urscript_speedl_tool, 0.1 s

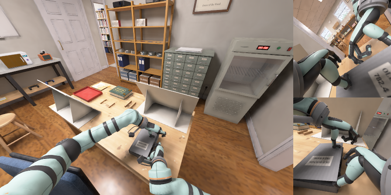R 17 539 257, -44 79 43, 65 -5 76, 28, tips 13 11 91, 13 67 91, 5 37 63. L 60 514 319, 34 94 -6, -92 34 17, 25, tips 13 -13 91, 13 -65 92, 5 -37 62. Base. Camera 575, -1 59 81, 100 2 0

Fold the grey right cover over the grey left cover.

speedl(in_tool([-0.012, 0.002, 0.010, 0.00, 0.00, 0.00]), a=5) # right
rq_move(165) # right
set_thumb([0.000, 0.000, 0.000]) # right
set_index([0.000, 0.000, 0.000]) # right
set_middle([0.000, 0.000, 0.000]) # right
speedl(in_tool([-0.001, -0.004, 0.002, 0.00, 0.00, 0.00]), a=5) # left
rq_move(177) # left
set_thumb([0.000, 0.000, 0.000]) # left
set_index([0.000, 0.000, 0.000]) # left
set_middle([0.000, 0.000, 0.000]) # left
set_base([0.000, 0.000, 0.00])
